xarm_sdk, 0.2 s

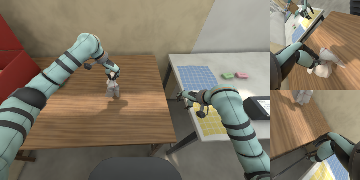R 411 -238 898, 0 0 -100, 88 48 0, 39, tips 13 13 105, 17 65 106, 3 66 105. L 536 119 949, -1 18 -98, -5 98 18, 0, tips 12 -28 104, 17 -40 105, 7 -41 105. Base. Head 0 46. Camera 131 0 1375, 61 0 -79, 0 -100 0
right.set_servo_cartesian([410.9, -237.5, 897.7, 179.9, -0.2, 118.7])
right.set_gripper_position(415)
right.move_thumb(12.8, 13.4, 104.5)
right.move_index(17.4, 65.2, 105.6)
right.move_middle(3.2, 65.6, 105.1)
left.set_servo_cartesian([536.3, 119.4, 949.3, 169.6, -0.1, -177.1])
left.set_gripper_position(0)
left.move_thumb(12.5, -28.5, 104.4)
left.move_index(17.3, -40.4, 104.9)
left.move_middle(6.8, -40.9, 105.0)
base.move(0.0, 0.0, 0.0)
head.move(0.0, 45.8)

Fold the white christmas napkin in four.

right.set_servo_cartesian([410.9, -237.5, 897.6, 179.9, -0.2, 118.7])
right.set_gripper_position(418)
right.move_thumb(12.9, 13.2, 104.5)
right.move_index(17.4, 65.2, 105.5)
right.move_middle(3.2, 65.7, 105.1)
left.set_servo_cartesian([535.3, 137.0, 931.9, 166.6, 0.0, -177.1])
left.move_thumb(15.8, -55.1, 92.6)
left.move_index(15.8, -23.3, 95.8)
left.move_middle(4.2, -32.9, 100.3)
base.move(0.0, -0.2, 0.0)
